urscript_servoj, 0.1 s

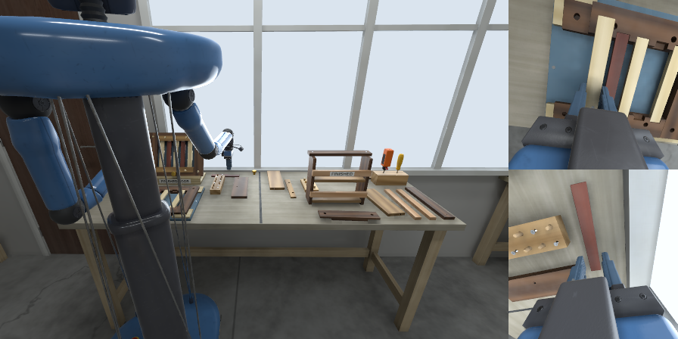R joints 43 32 65 0 -97 -100, 477 -591 70, 0 0 -100, 83 -55 0, 33. L joints -42 -5 117 -3 -94 9, 370 -30 83, 26 -17 -95, -53 -85 0, 27. Torso joints 750. Base. Camera -844 13 648, 79 -48 -38, -52 -85 0
servoj([0.7583, 0.5666, 1.1367, 0.0000, -1.6994, -1.7454]) # right
rq_move(166) # right
servoj([-0.7339, -0.0899, 2.0474, -0.0530, -1.6471, 0.1641]) # left
rq_move(182) # left
set_torso([0.750])
set_base([0.000, 0.000, 0.0000])

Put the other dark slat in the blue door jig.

servoj([0.7579, 0.5623, 1.1285, -0.0002, -1.6866, -1.7451]) # right
rq_move(139) # right
servoj([-0.7338, -0.0904, 2.0484, -0.0530, -1.6471, 0.1640]) # left
rq_move(255) # left
set_base([0.000, 0.000, 0.0001])
